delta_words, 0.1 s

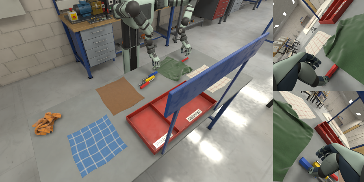R 151 689 951, -1 100 0, 58 0 -81, 40, tips 13 13 104, 17 65 106, 4 66 105, -11 66 103. L 435 689 1144, 0 100 -1, -59 0 81, 39, tips 12 -13 104, 18 -65 105, 4 -65 105, -11 -66 102. Base. Camera 770, -1 72 69, 100 1 0

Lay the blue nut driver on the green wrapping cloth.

R left 6 down 4 near 5 tipaway 0 close 1t500500500i500499500m500499500r500499500 L right 14 down 4 ccw 1 open 1t500500500i500500500m500500500r500500500 B500500500
